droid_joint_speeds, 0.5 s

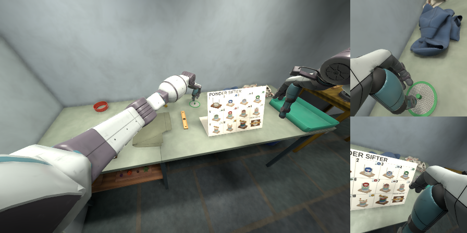R joints 86 49 -51 110 -128 90 -132, 752 -226 338, 0 0 -100, 100 0 0, 119, tips 21 -14 152, 30 130 154, 6 130 155. L joints 81 18 -43 43 45 -55 1, 1015 224 71, 0 0 -100, -98 21 0, 26, tips 21 -34 153, 30 -81 154, 6 -81 155. Torso joints 499. Base. Head 25 45. Camera 178 33 670, 65 30 -70, 42 -91 0

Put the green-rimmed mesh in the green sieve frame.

[0.00, 0.00, 0.00, 0.00, 0.00, 0.00, 0.00, 0.00, 0.000, 0.000, 0.000, 0.000, 0.000, 0.000, 0.000, 0.000, 0.000, 0.00, -0.02, 0.00, -0.06, 0.00, 0.04, -0.03, 0.77, 0.000, 0.000, 0.000, 0.000, 0.000, 0.000, 0.000, 0.000, 0.000, 0.000, 0.000, 0.000, 0.000, 0.00, 0.00]
